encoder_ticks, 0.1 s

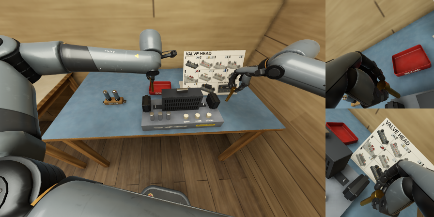R joints 71 87 -65 113 86 -53 23, 612 -254 1023, 0 -1 -100, 91 42 0, 16, tips 16 32 123, 25 64 124, 6 65 124, -14 42 56. L joints 93 68 -85 116 65 -86 101, 607 167 1031, 0 0 -100, -86 -51 0, 16, tips 17 -30 124, 25 -65 125, 6 -61 124, -14 -43 56. Torso joints 605. Camera 127 14 1357, 65 12 -75, 19 -98 0
2856,3036,1311,3337,3024,1446,2305,16,16,32,123,25,64,124,6,65,124,-14,42,56,3104,2820,1083,3373,2786,1067,3201,16,17,-30,124,25,-65,125,6,-61,124,-14,-43,56,605

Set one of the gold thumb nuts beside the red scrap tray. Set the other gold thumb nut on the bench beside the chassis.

2806,3054,1261,3358,2919,1512,2404,1,18,50,117,24,55,121,6,55,120,-13,42,57,3086,2856,1090,3370,2770,1157,3086,1,18,-37,122,24,-59,123,6,-59,123,-13,-43,56,606
